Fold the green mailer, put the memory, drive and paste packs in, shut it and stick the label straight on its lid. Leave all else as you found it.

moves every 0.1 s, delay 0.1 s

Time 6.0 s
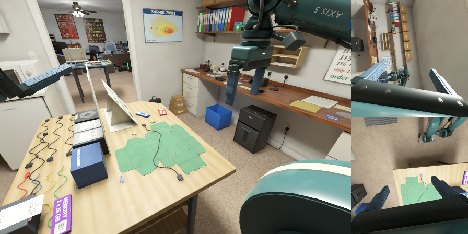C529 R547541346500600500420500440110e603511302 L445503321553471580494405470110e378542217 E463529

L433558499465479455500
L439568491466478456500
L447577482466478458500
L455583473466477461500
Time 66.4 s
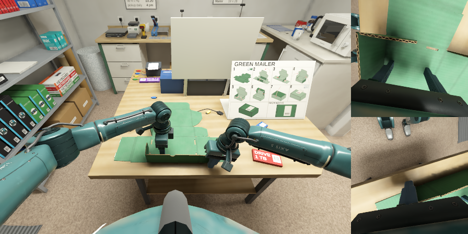C543 R536640327476597500403476500000e610574284 L487642348500600500500500600079e429576303 E500543

R497500527
R491501526
R485501523
R481501519
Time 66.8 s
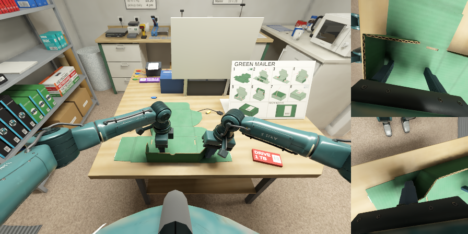C543 R532640339476597500403476500000e602575291 L487642348500600500500500600079e429576303 E500543

R477501513
R475501507
R475501501
R476500496
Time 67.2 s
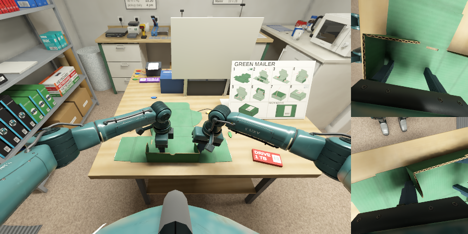C543 R522640342476597500403476500000e594576296 L487642348500600500500500600079e429576303 E500543

R480501491
R483501487
R488501487
R492501489
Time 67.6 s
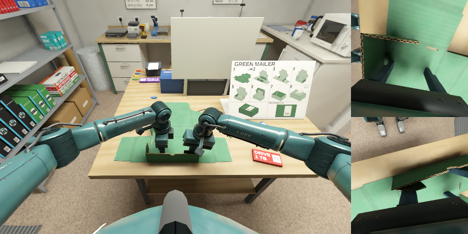C543 R515639337476597500403476500000e591577296 L487642348500600500500500600079e429576303 E500543

R497502494
hold
R500501501
hold
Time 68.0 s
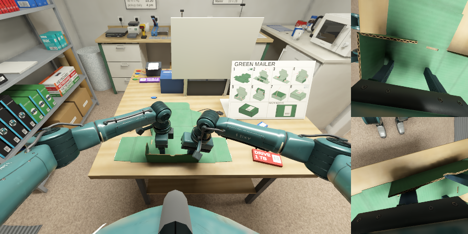C543 R514640335476597500403476500000e591578296 L487642348500600500500500600079e429576303 E500543

hold
R501499502
R505487509
R511473517
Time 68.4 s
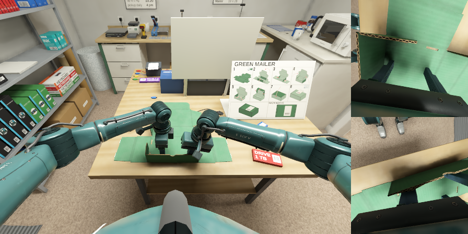C543 R514639335476597500403476500000e591578296 L487642348500600500500500600079e429576303 E500543

R517462518
R522458518
R526469529500500496500
R529485542500500493500
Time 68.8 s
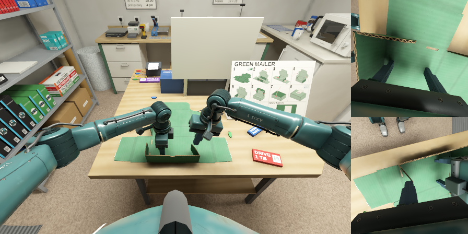C543 R524621346478598501402478500000e595568299 L487642348500600500500500600079e429576303 E500543

R531501546499500492500
R534513544499500491500
R535522541500500490500
R532529537501500491500
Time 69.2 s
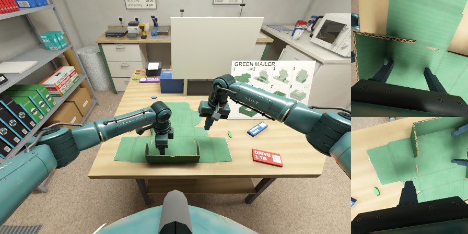C543 R536623362489599499401489500000e589564303 L487642348500600500500500600079e429576303 E500543

R523540527501500492500
R513547516500500494500
R504537508500500496500
R499521503
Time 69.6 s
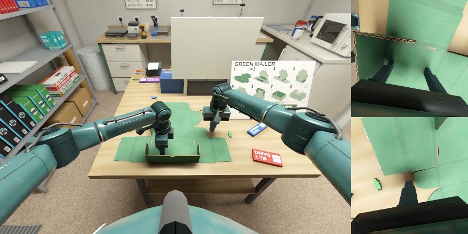C543 R545640372499600499400499500000e577567306 L487642348500600500500500600079e429576303 E500543

R495510501
R493505501
R492502501
R493501501
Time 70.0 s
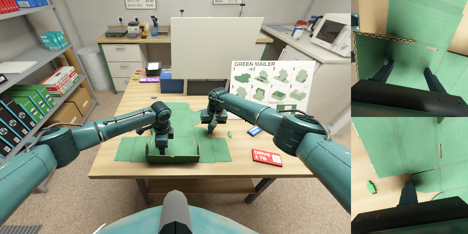C543 R543643372501600500400501500000e573569307 L487642348500600500500500600079e429576303 E500543

R495498501
R494493501
R492489501
R491487501 L500512499
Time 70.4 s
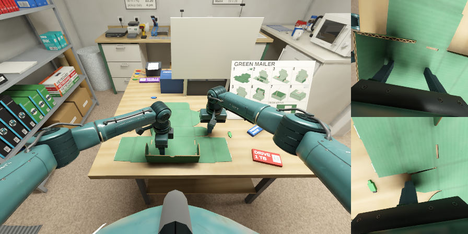C543 R542640372501600500400501500000e573568307 L487642348499600500500500600079e429576303 E500543

R489485501
R487484501
R485486501
R486489501
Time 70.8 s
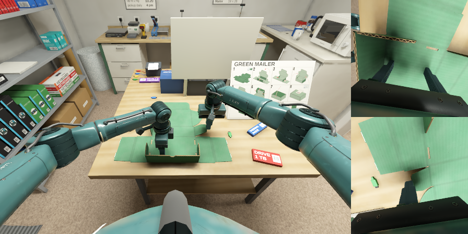C543 R539632372501600500400501500000e574565308 L487642348499600500500500600079e429576303 E500543

R490495501
R494501501
hold
hold
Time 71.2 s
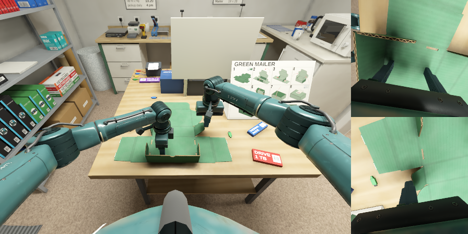C543 R537630373501600500400501500000e573564308 L487642348500600500500500600079e429577303 E500543

R482504501
R468504501
R465506501
R472506502
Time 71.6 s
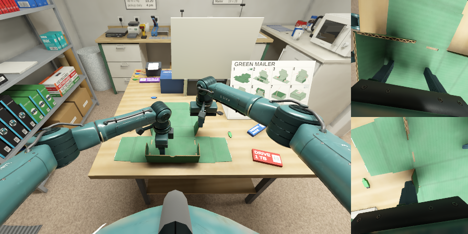C543 R527631372501600500400501500000e565564309 L488642348500600500500500600079e429576303 E500543

R476509502
R479514501
R484517501
R490518501
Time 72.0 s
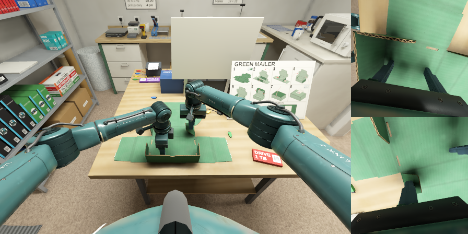C543 R518636372501600500400501500000e554565309 L487642348500600500500500600079e429576303 E500543

R494516501
R497512501
R499507501
hold
